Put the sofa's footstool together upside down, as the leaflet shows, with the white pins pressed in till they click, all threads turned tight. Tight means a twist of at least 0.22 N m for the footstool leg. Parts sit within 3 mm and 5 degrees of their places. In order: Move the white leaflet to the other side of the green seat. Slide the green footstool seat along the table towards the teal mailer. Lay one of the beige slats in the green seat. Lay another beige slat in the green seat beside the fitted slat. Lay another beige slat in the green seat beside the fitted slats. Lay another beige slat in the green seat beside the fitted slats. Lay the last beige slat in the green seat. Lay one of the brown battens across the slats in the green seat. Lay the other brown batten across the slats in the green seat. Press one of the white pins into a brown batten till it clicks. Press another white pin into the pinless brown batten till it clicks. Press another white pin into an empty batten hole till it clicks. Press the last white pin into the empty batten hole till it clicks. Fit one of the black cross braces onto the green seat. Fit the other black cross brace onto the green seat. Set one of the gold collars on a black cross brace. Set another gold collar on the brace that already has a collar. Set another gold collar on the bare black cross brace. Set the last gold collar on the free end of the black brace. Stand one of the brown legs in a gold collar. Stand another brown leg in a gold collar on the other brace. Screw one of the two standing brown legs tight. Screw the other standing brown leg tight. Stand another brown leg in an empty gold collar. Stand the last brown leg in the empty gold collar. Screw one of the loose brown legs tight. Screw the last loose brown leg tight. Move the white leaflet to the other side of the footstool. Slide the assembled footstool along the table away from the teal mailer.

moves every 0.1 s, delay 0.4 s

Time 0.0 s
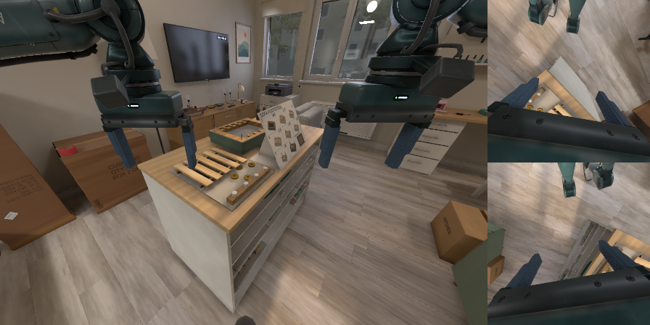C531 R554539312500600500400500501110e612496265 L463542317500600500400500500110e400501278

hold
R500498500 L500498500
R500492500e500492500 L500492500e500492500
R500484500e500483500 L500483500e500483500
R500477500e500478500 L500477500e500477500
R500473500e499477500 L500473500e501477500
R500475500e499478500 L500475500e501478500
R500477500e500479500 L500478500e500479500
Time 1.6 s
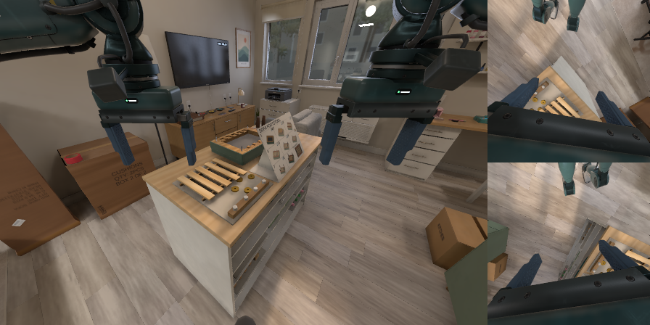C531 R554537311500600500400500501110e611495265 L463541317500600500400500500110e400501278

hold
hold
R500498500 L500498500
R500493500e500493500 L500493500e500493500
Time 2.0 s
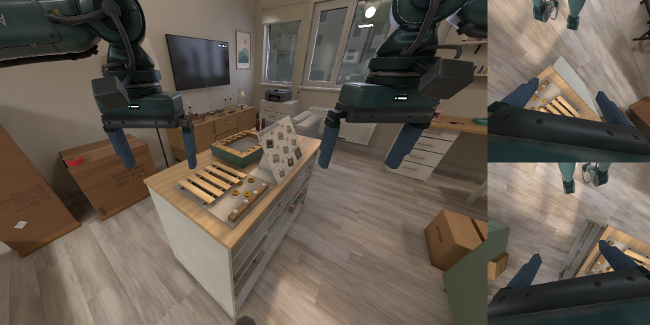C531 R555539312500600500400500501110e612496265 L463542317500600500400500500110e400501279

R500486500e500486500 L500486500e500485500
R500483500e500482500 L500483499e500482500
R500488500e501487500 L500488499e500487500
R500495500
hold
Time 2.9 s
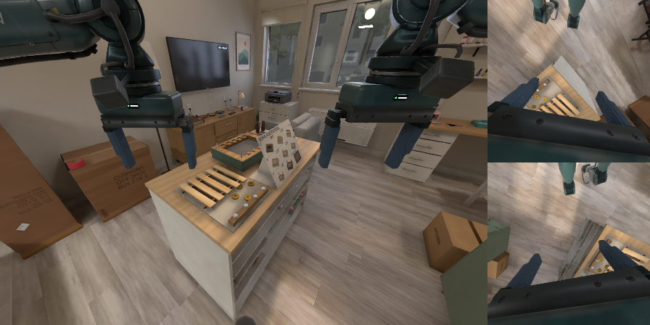C531 R554539312500600500400500501110e612496265 L463542316500600500400500500110e400501278

B501499501
B503497501
B504494502
B506492503
B508490504
B510489505
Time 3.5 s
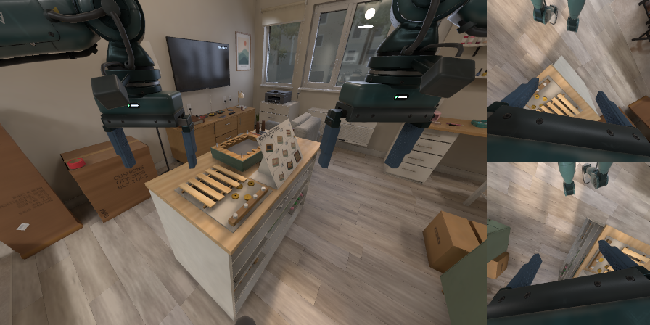C531 R554539311500600500400500501110e612496266 L463542317500600500400500500110e400501279

B511487506
B512485507
B514483508
B516481509
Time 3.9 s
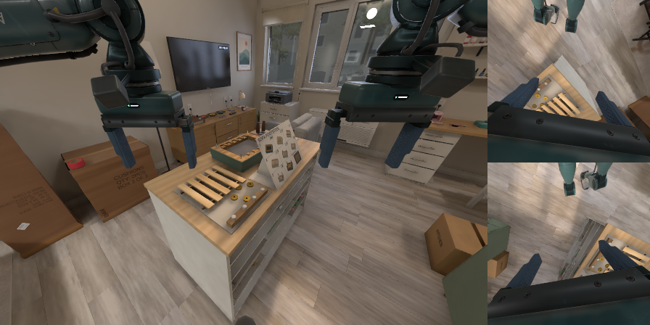C531 R554539312500600500400500501110e612496265 L463542317500600500400500500110e400501279

B517479509
B518477510
B520475510
B522474511
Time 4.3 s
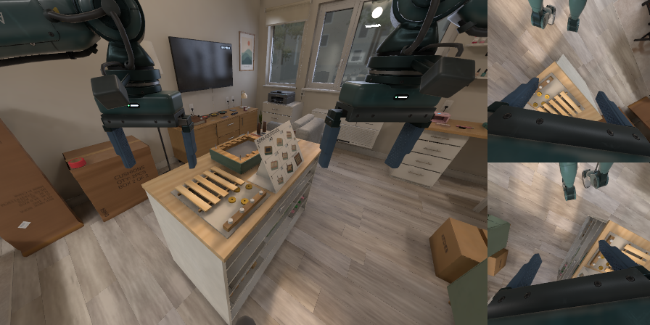C531 R554539311500600500400500501110e612496265 L463542317500600500400500500110e400501279

B523473512
B524471513
B525469514
B526468514
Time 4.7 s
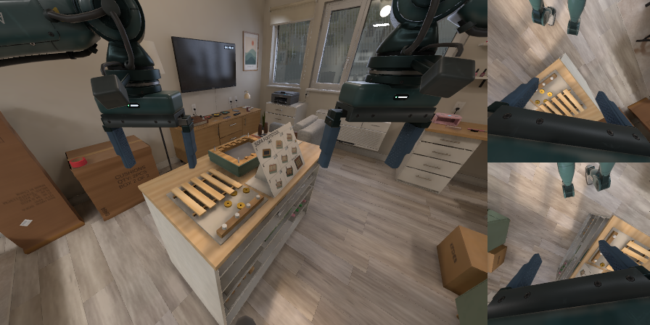C531 R554538312500600500400500501110e613496267 L463542317500600500400500500110e401501279

B528467515
B529466515
B530465516
B530464516
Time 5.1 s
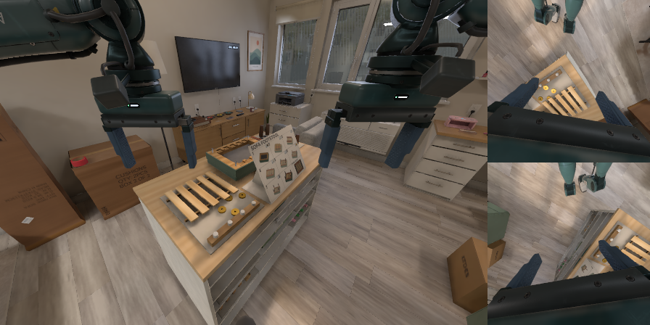C531 R554539311500600500400500501110e613496267 L463542317500600500400500500110e402501279

B531463516
B531462517
B532461517
B533460518
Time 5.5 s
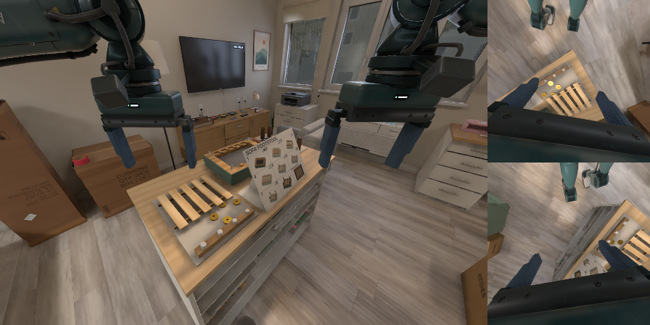C531 R554539311500600500400500501110e613496267 L463542317500600500400500500110e402501279

B534460518
B534459518
B534459518
B534459518
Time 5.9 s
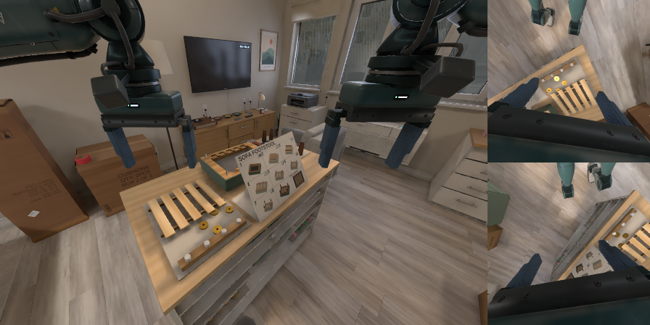C531 R554539311500600500400500501110e612496265 L463542317500600500400500500110e400501278

B535459518
B535459518
B535459518
B534459518
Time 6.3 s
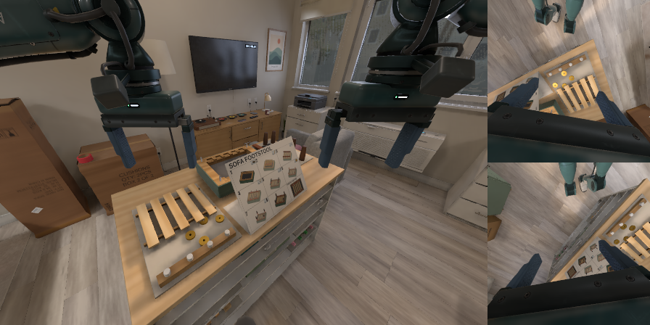C531 R554539311500600500400500501110e612496265 L463542317500600500400500500110e400501278

B534459518
B534459518
B534460518
L500500500 B533460518
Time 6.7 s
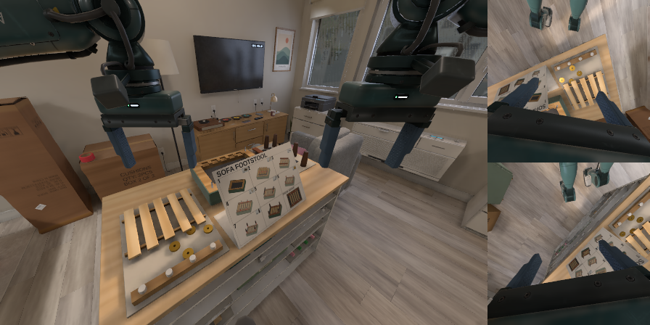C531 R554539311500600500400500501110e614496268 L463542317500600500400500500110e402501279

B532461517
B532462517
B531463517
B530464516
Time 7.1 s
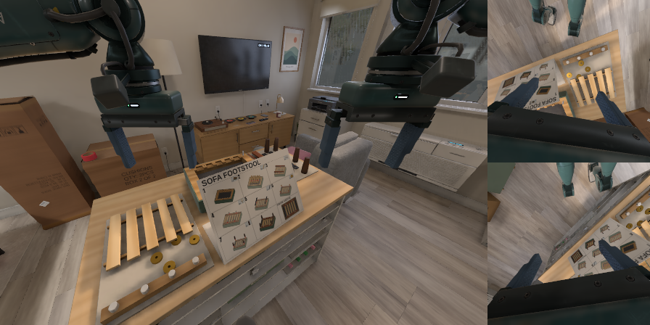C531 R554539311500600500400500501110e613496268 L463542317500600500400500500110e402501279

B529464515
B529465515
B528467515
B527469514
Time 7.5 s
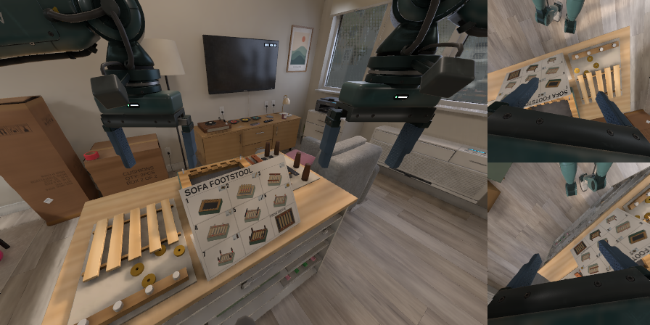C531 R554539311500600500400500501110e612496265 L463542317500600500400500500110e400501278

B525470514
B524471513
B523472512
B521474511
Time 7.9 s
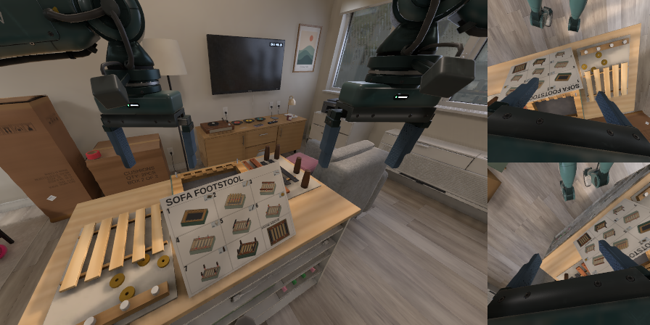C531 R554539311500600500400500501110e613496267 L463542317500600500400500500110e401501279

B520475511
B519477510
B517479509
B516481508
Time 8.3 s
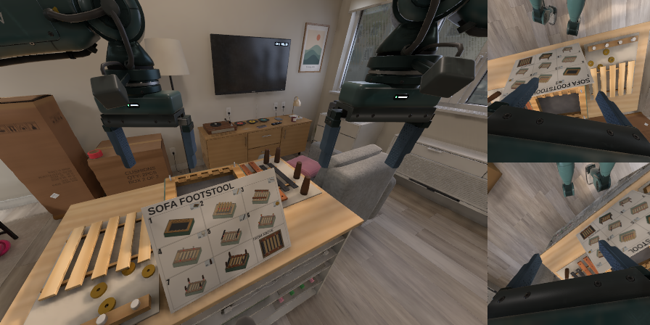C531 R554539311500600500400500501110e612496265 L463542317500600500400500500110e400501278

B514483508
B513485507
B511486506
B509488505
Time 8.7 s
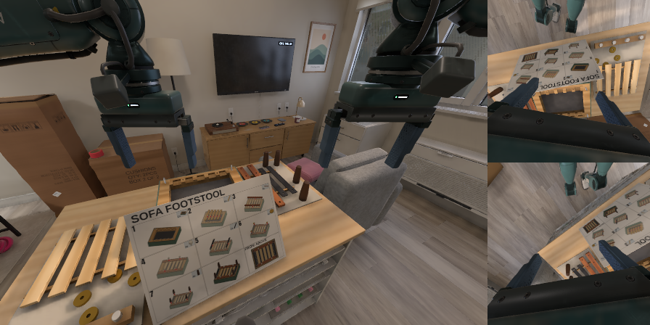C531 R554539311500600500400500501110e612496266 L463542317500600500400500500110e401501279

B508490504
B506493503
B504495503
B503497502
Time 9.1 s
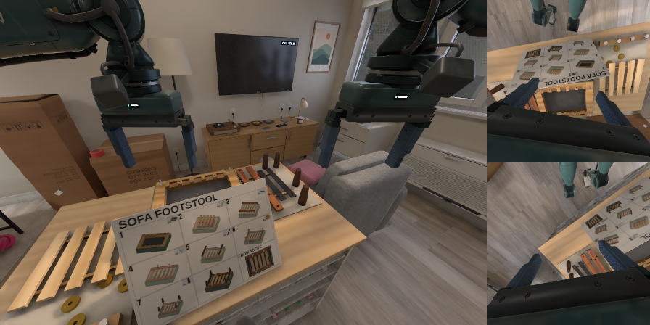C531 R554539311500600500400500501110e612496265 L463542317500600500400500500110e400501278

hold
hold
hold
hold
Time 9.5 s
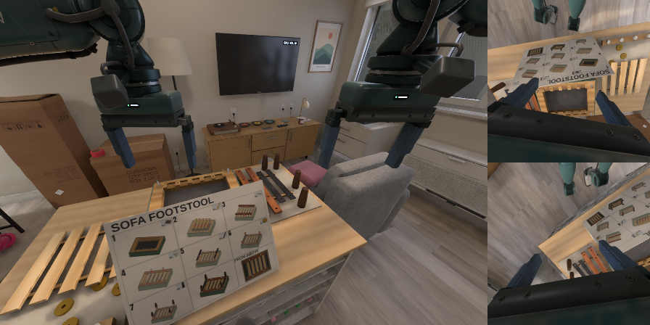C531 R554539311500600500400500501110e612496265 L463542317500600500400500500110e400501278

L500500500500478500460
L500500500500455500460e502490493
L500500500500445500460
L500500500500444500464e504487490
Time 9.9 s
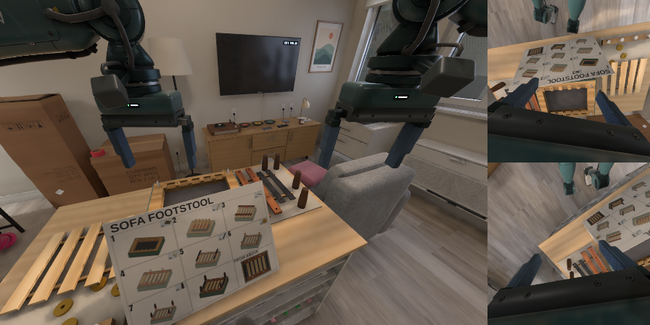C531 R554539311500600500400500501110e612496265 L463542317500600500400500500110e400501278

L500500500500444500500
L500500500500445500500e505487489
L500500500500445500500
L500500500500444500500e507486489
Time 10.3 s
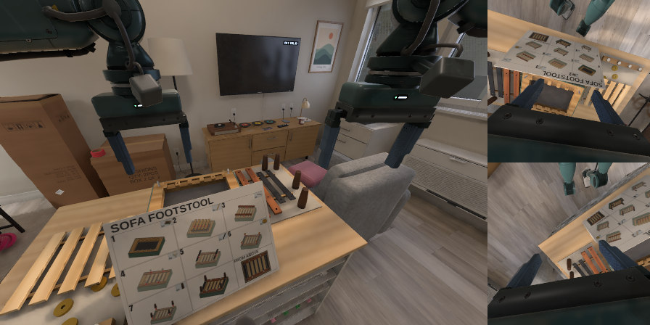C531 R554539311500600500400500501110e612496265 L463542317500600500418500442082e401497275

L500500500500444500500e504491492
L500500500500445500500e501496497
L500500500500445500500e499500500
L500500500500444500500e499501501
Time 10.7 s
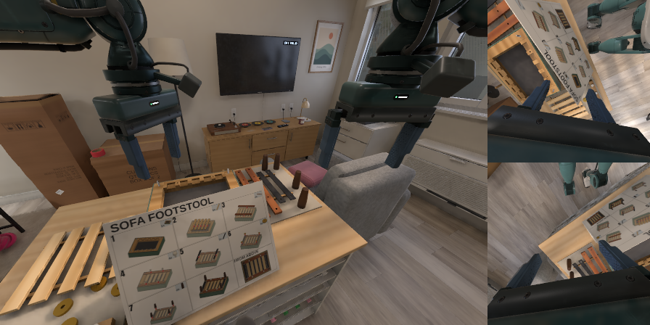C531 R554539311500600500400500501110e612496265 L463542317500600500475500403065e403492272

L500500500500444500500
L500500500500445500500e500500500
L500500500500445500500e500501500
L500500500500448500500e499502501
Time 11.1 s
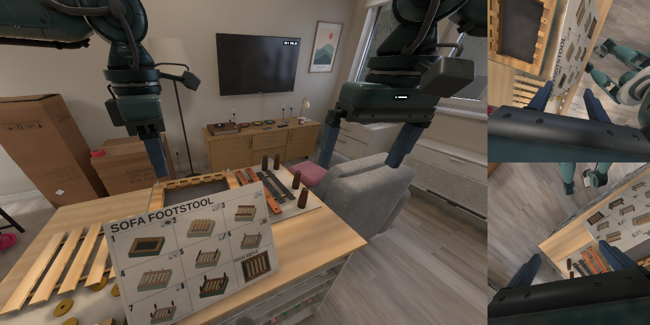C531 R554539311500600500400500501110e612496265 L463542317500600500553500415060e404490270

L500500500500466500500
L500500500
hold
hold
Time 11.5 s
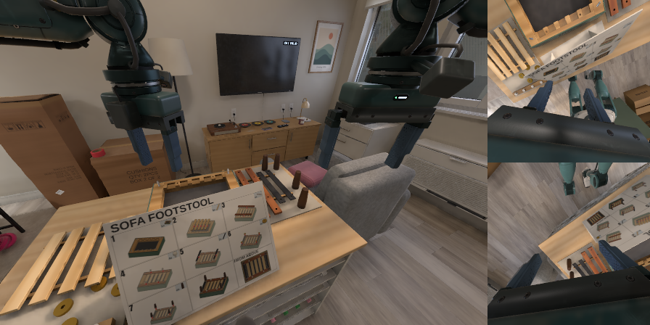C531 R554539311500600500400500501110e612496265 L463542317501600500598499480060e404490270

R499510507501503500460 L500502502499495501500
R497522515502506500460 L500505504497490502500
R496533523502508499460 L501508506496486503500
R495539527502510499460e492505517 L501509507495484503500
